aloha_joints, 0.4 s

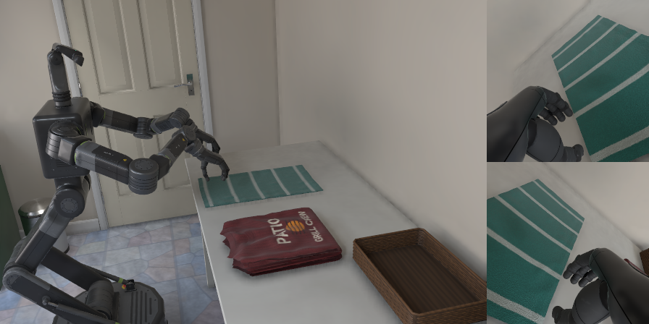R joints 72 35 -73 101 41 -80 63, 550 -121 920, 1 0 -100, 100 0 1, 45, tips 15 17 124, 21 77 125, 4 76 125, -12 78 122, -28 80 109. L joints 58 28 -55 100 31 -89 52, 551 116 919, 0 1 -100, -100 0 0, 45, tips 15 -17 125, 21 -77 125, 4 -77 125, -12 -78 122, -28 -79 109. Torso joints 295. Base. Camera 382 -1808 1667, 16 91 -38, 98 -20 -7
[1.017, 0.486, -0.952, 1.743, 0.542, -1.546, 0.908, 0.47, 0.015, -0.017, 0.125, 0.021, -0.077, 0.125, 0.004, -0.077, 0.125, -0.012, -0.078, 0.122, -0.028, -0.079, 0.109, 1.250, 0.607, -1.279, 1.757, 0.713, -1.388, 1.107, 0.46, 0.015, 0.017, 0.124, 0.021, 0.077, 0.125, 0.004, 0.076, 0.125, -0.012, 0.078, 0.122, -0.028, 0.080, 0.109, 0.295, 0.000, 0.000, 0.000]

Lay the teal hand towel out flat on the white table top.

[0.966, 0.468, -0.975, 1.643, 0.484, -1.424, 0.891, 0.47, 0.015, -0.017, 0.125, 0.021, -0.077, 0.126, 0.004, -0.077, 0.125, -0.012, -0.078, 0.122, -0.028, -0.079, 0.109, 1.189, 0.568, -1.303, 1.649, 0.642, -1.289, 1.093, 0.46, 0.015, 0.017, 0.124, 0.021, 0.076, 0.126, 0.004, 0.077, 0.125, -0.012, 0.078, 0.122, -0.028, 0.080, 0.109, 0.295, 0.000, 0.000, 0.000]
